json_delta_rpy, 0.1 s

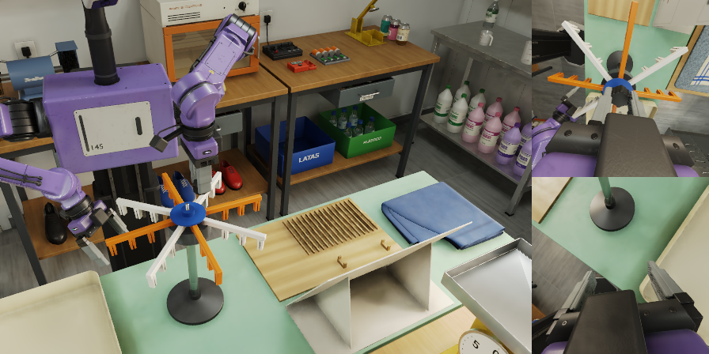R 391 -61 130, 35 44 -83, 78 -62 -1, 94. L 520 149 390, 0 0 -100, 99 12 0, 31. Base. Camera 1311 -13 1006, -74 29 -60, 34 94 3

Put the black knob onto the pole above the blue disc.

{"left": {"position": {"x": 0.4, "y": -7.3, "z": -1.7}, "grip": 0.00}}
